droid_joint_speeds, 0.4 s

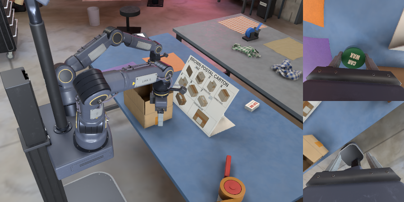R joints -67 -14 -64 113 -33 76 45, 329 -314 303, 0 0 -100, -53 -85 0, 80. L joints 2 68 -13 48 -9 63 -3, 653 265 67, 0 0 -100, -1 -100 0, 67. Torso joints 564. Base. Camera -169 -1072 1083, 41 68 -61, 86 -51 1

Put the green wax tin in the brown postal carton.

[0.00, 0.00, 0.00, 0.00, 0.00, 0.00, 0.00, 0.27, -0.12, -0.29, -0.01, 0.05, -0.01, 0.26, 0.02, 0.43, 0.000, 0.000, 0.000, 0.000]
